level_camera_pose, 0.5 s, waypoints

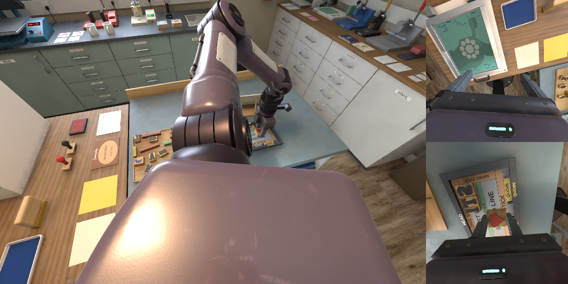R 232 624 530, 0 100 0, 18 0 -98, 41. L -458 387 -106, 0 100 0, 9 0 100, 110. Base. Head -85 53. Camera 1559, 0 80 60, 100 0 0
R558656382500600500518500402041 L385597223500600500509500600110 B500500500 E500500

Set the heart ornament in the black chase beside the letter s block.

R573661388500600500527500404035 L386597224500600500509500600110 E501500
